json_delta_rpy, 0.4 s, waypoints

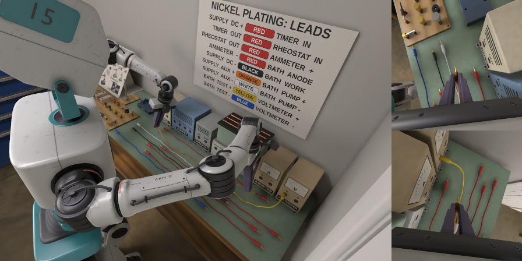R 590 -247 68, -3 -29 -96, -86 -48 17, 11. L 418 280 61, -20 22 -96, 98 14 -17, 11. Base. Camera 99 -598 778, 42 66 -63, 87 -49 7

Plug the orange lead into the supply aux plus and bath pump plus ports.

{"right": {"position": {"x": -0.9, "y": 57.0, "z": 58.4}, "rotation": {"roll": 2.8, "pitch": -2.1, "yaw": 27.5}, "grip": 0.00}, "left": {"position": {"x": 28.0, "y": -23.6, "z": 35.8}, "rotation": {"roll": -0.9, "pitch": -3.3, "yaw": -28.1}, "grip": 0.00}, "base": {"forward": 0.1, "left": 0.0, "turn_left": 0.0}}
